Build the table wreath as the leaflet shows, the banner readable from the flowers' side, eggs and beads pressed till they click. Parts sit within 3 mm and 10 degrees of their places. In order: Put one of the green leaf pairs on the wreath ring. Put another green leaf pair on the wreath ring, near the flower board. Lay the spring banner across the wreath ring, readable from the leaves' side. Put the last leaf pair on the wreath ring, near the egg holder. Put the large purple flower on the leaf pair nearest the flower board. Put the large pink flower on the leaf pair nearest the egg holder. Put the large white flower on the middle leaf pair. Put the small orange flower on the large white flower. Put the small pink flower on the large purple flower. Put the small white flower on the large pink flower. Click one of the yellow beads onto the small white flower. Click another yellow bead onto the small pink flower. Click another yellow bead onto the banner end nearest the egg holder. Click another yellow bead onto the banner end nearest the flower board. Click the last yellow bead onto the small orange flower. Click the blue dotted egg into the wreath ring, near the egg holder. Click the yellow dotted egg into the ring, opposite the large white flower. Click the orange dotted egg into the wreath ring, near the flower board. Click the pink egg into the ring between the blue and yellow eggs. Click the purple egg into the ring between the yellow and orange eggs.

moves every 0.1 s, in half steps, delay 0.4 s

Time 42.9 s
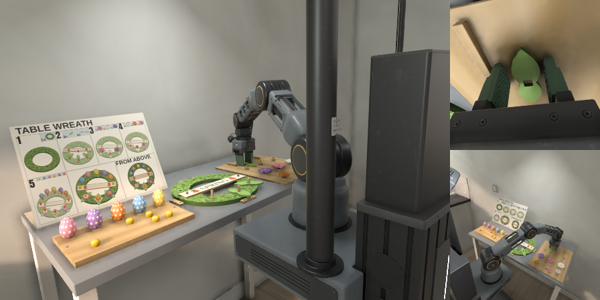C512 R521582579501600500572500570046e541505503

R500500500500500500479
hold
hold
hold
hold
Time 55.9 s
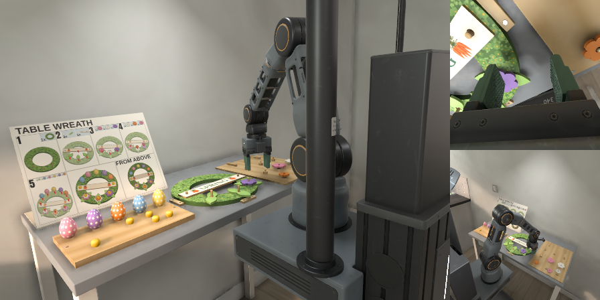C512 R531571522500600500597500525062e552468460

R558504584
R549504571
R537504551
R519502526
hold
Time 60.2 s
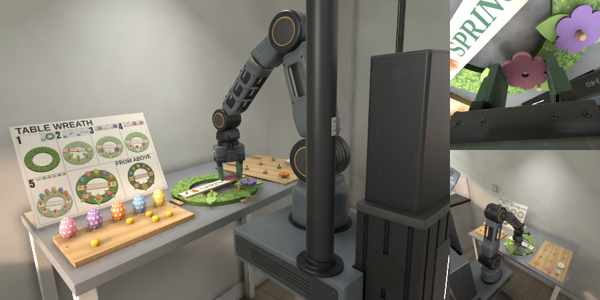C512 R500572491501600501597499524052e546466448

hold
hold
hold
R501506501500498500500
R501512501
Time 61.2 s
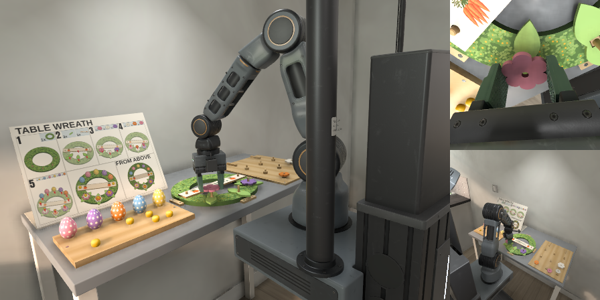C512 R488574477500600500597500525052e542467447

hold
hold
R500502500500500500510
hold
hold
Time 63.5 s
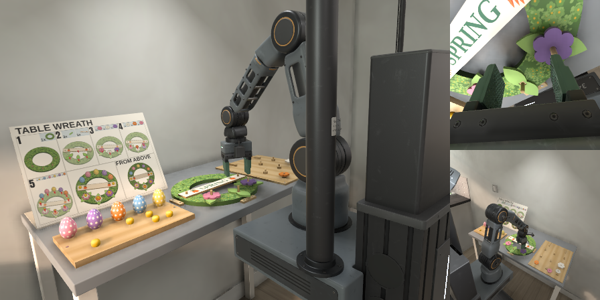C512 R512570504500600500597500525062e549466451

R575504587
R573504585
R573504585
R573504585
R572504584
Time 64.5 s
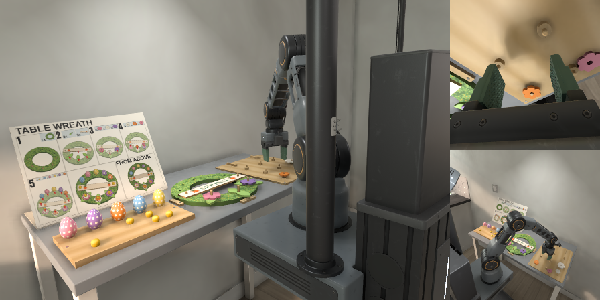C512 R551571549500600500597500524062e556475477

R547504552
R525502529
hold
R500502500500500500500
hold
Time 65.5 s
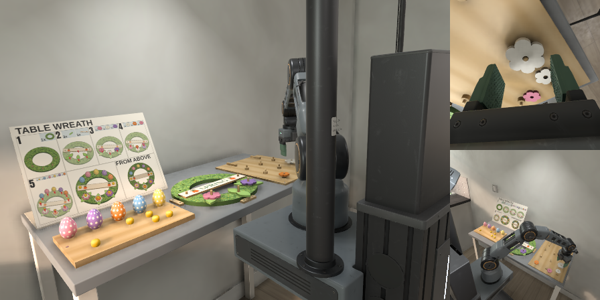C512 R571572572500600500597500524062e564490495

R500518500
hold
hold
R500500500500500500479
hold
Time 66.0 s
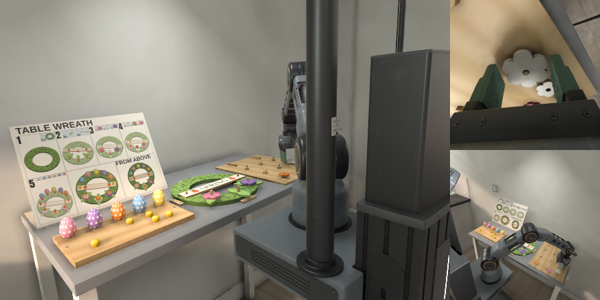C512 R571580572500600500597500524062e565492497

hold
hold
hold
hold
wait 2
R500478500
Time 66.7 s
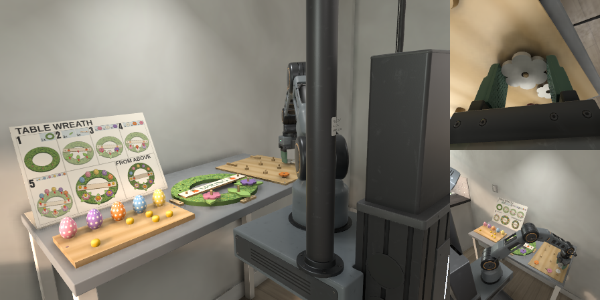C512 R571580572500600500597500524053e565493497

R497458494
R475456465
R450468431
R438480411
R438490409
R436496410
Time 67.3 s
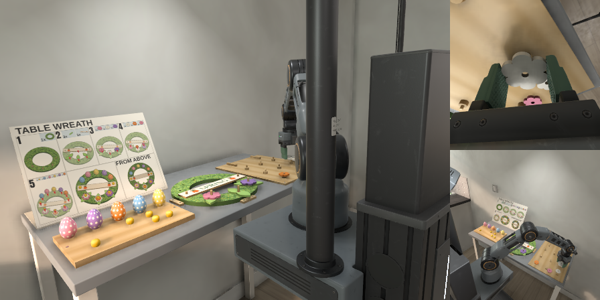C512 R570575571500600500597500523052e564491495

R433498407
R435500406
R436500407
R435502409
R433504407
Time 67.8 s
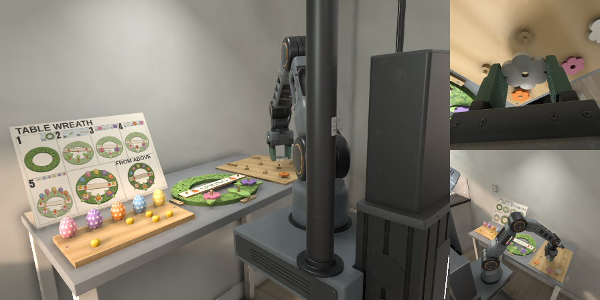C512 R553571548501600500597499524052e558476479

R435504406
R435504406
R435504409
R435504409
R438504411
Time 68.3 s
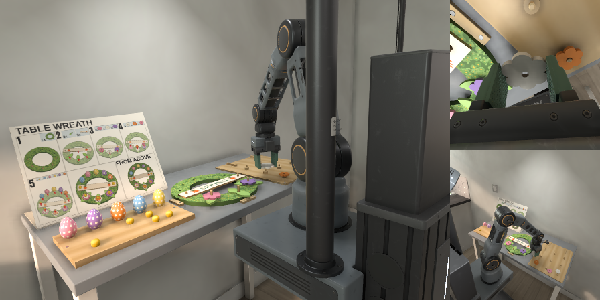C512 R536571522501600500597499524052e554468461

R439504416
R448504427
R459502442
R470502459
R479502472
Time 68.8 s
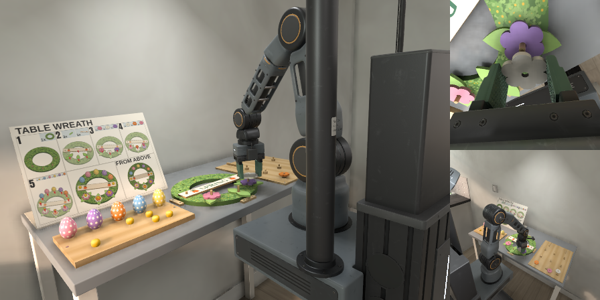C512 R519573498501600501597499524052e553465448

R488500486
hold
hold
hold
R499504499
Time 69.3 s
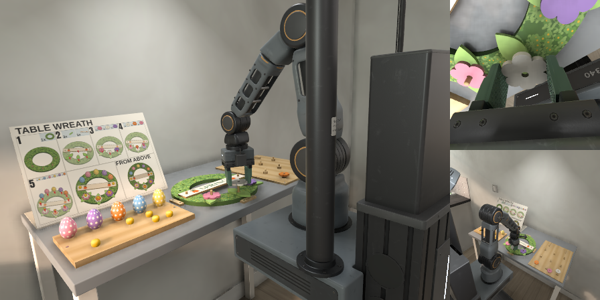C512 R510573486500600500597499524052e553465443

R499510499
R499520499
R500526500
R500530500
R500526500
hold
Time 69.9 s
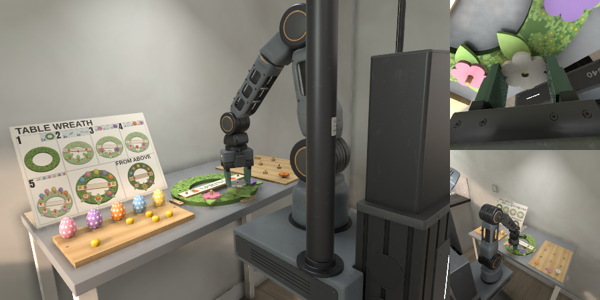C512 R510574485500600500597500524052e553465444

R500504500
R500502500
hold
R500502500500500500510
hold
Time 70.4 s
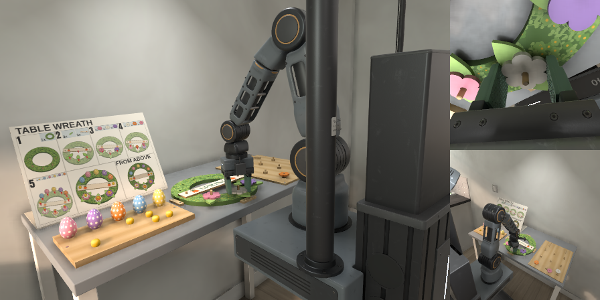C512 R510580485500600500597500524052e549466447

hold
hold
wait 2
R500474500
R504452504500500500484
R531454526
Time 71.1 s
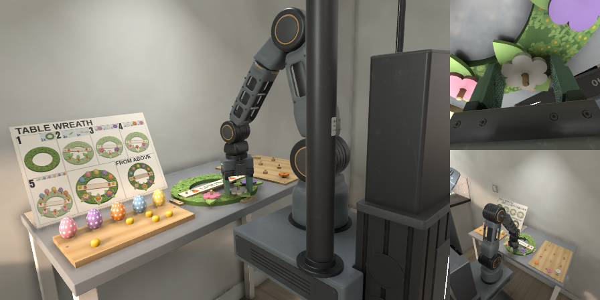C512 R510580485500600500597500524062e549466447

R557472553
R570488566
R574496567
R576500568
R576502571
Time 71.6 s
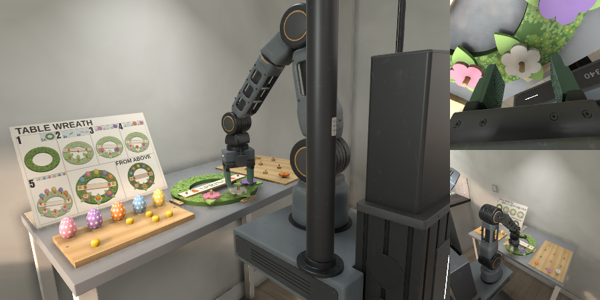C512 R513573487500600500597500524062e554465443

R576502568
R576502568
R576504568
R573506566
R560504553
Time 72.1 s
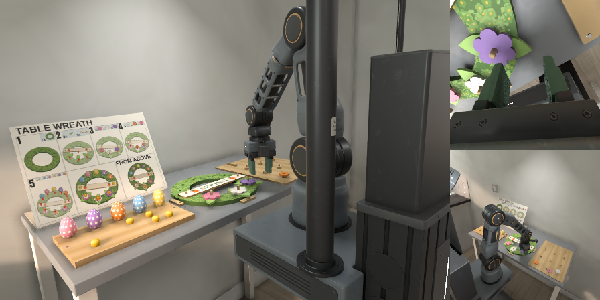C512 R532571505500600499597500524046e556465447

R544502541
R523502522
R509502508
hold
R500500500
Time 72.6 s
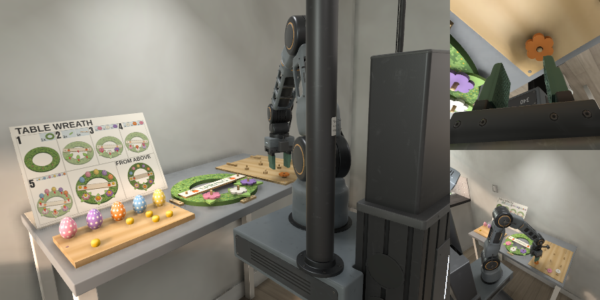C512 R551572522500600499597500524046e558467458

R500504500
R499518499
R500534497
R501538499
R501530501
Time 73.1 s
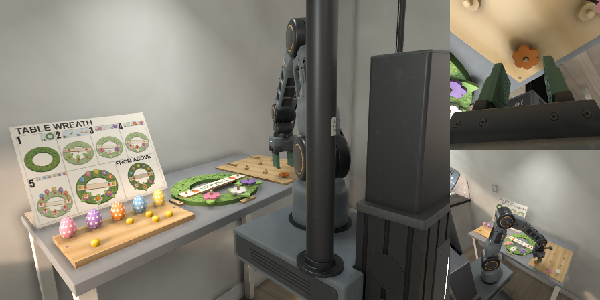C512 R554572525500600500597500524046e558468461

R500518500
hold
hold
R500500500500500500479
hold
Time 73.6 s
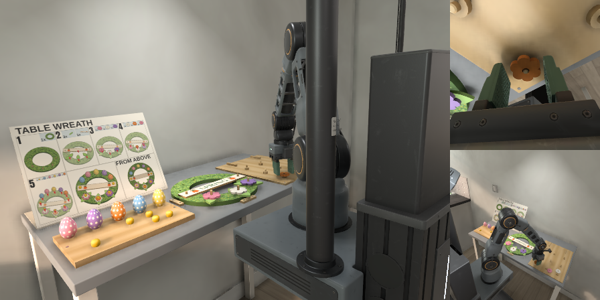C512 R554579525500600500597500524046e558470466

hold
hold
hold
hold
hold
hold
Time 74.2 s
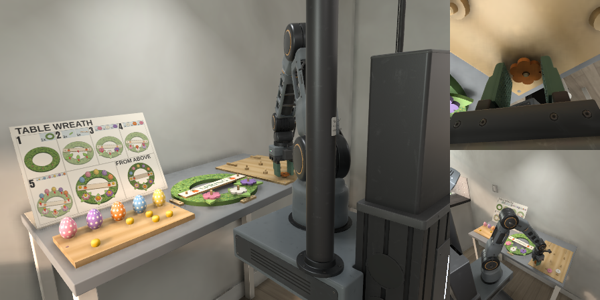C512 R554580525500600500597500524037e558470466

R500478500
R496458496
R472454474
R445466451
R429480439
R426492433
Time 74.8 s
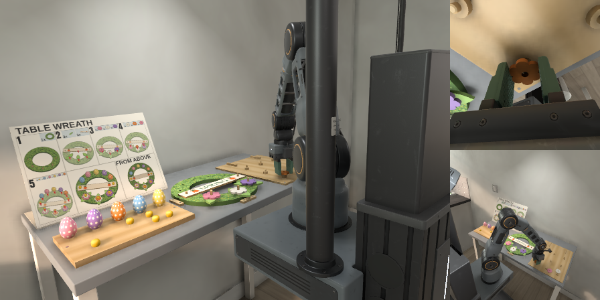C512 R554577525500600500597500524035e558469465

R426500433
R424504432
R423504430
R424506432
R424508432
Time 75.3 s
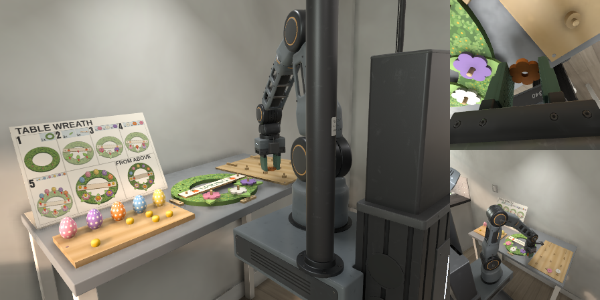C512 R538571510501600500597499524035e556466451

R427508434
R439506445
R455504460
R475502480
hold
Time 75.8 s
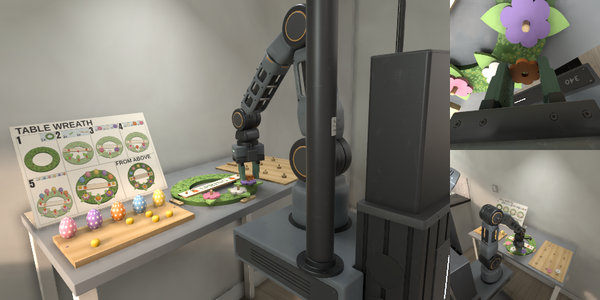C512 R518572492501600501597499524035e555465444

hold
hold
R500504500500506500500
R500510500500512500500
R499516501
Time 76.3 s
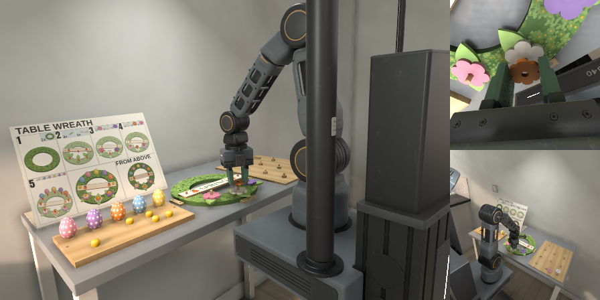C512 R510573485500600500597500524035e553465443

R500520500
R500520500
R499522501
hold
hold
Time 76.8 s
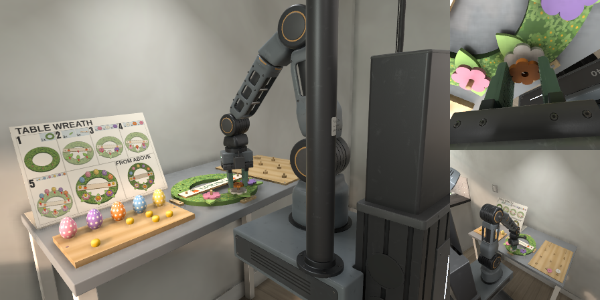C512 R510575485501600500598499518035e552465444

hold
R500502500500500500511
hold
hold
hold
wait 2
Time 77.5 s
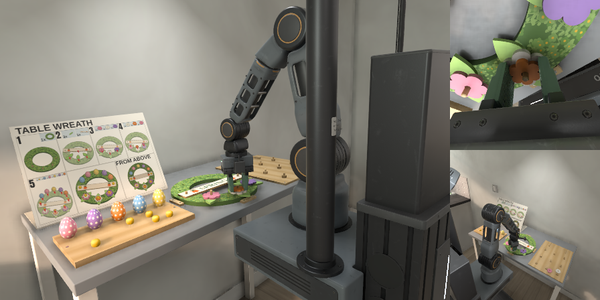C512 R510578485500600500598500518035e550465446

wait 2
R500478500
R507460504500502500500
R535460530500512500500
R563474559500522500500
R577488573500526500500
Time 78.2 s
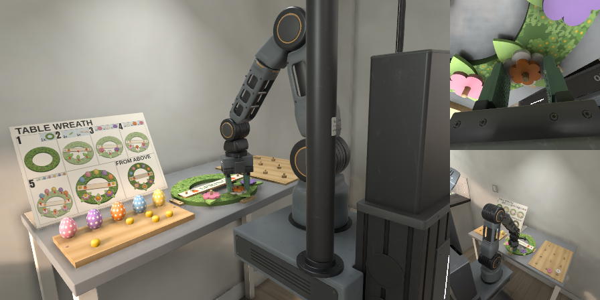C512 R510578485501600500598499518046e550465446

R583498575501528499500
R583504575501528499500
R585504577501528499500
R584506574501526499500
R585506577501526499500
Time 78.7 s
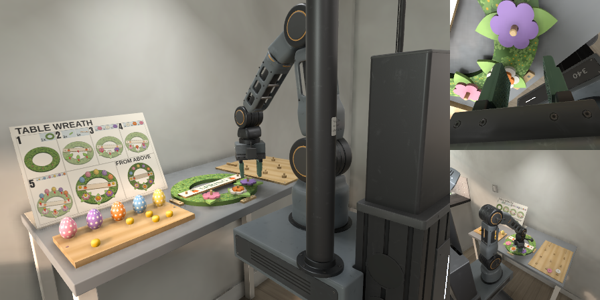C512 R523571497500600500600500503046e556465443

R585508577500528497500
R583508575500528497500
R583510575501528499500
R584510574501528499500
R584510574501526499500
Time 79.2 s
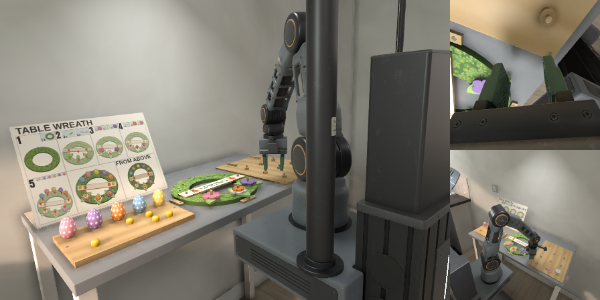C512 R546572517500600500597500477046e556466453

R580508572501526499500
R567506563500522500500
R551506545500516500500
R529504525501510499500
R510502510
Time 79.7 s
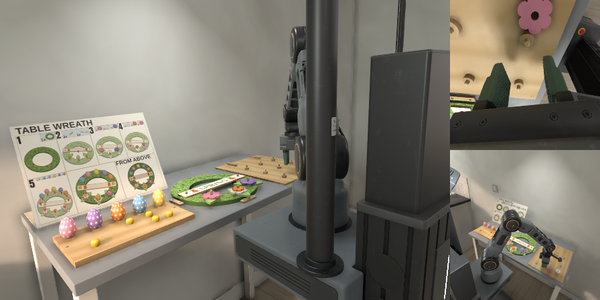C512 R568574537500600499588500453046e562471470

hold
hold
R497518500
R496534502
R496538502
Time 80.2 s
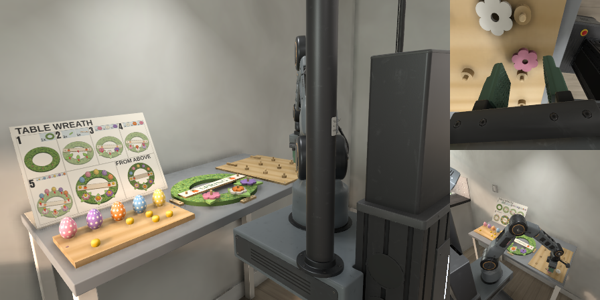C512 R577575545500600499583499444046e566476478

R499530501
R500518500
hold
hold
R500498500500500500479
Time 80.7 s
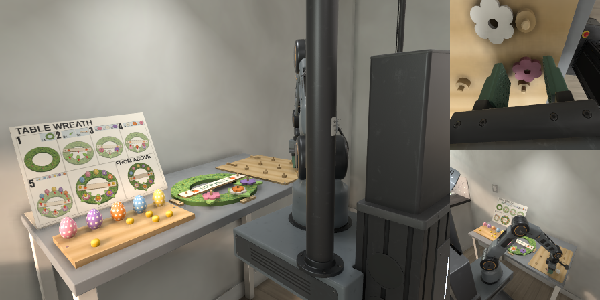C512 R576581546500600500583499444046e566478481

hold
hold
hold
hold
hold
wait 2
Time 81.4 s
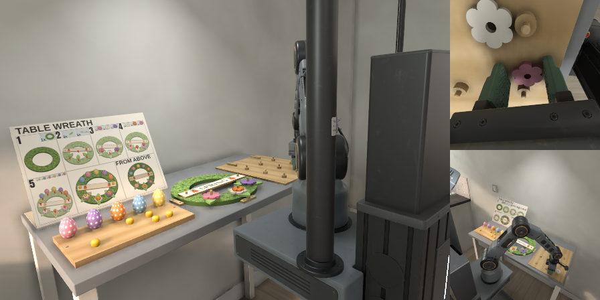C512 R576582546500600500583499444044e566479482

R500480500
R494460495500498500500
R468456478500486500500
R439468460500474500500
R421480450500468500500
